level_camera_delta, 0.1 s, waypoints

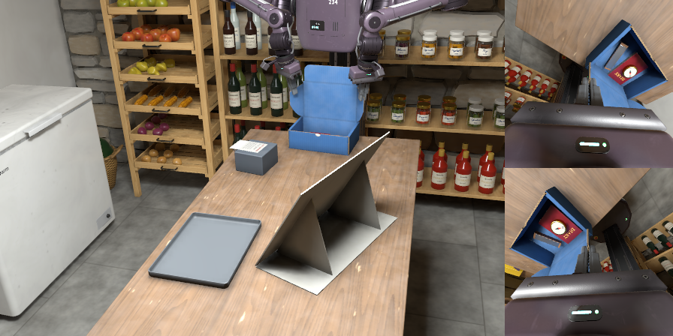R 121 664 1978, 22 97 12, -48 0 88, 2. L 362 664 1868, -5 97 24, -97 0 -22, 2. Base. Camera 1694, -3 45 89, 100 6 0

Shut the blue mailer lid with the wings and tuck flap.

R511500486499458500499 L482500499500542500498 B500500500
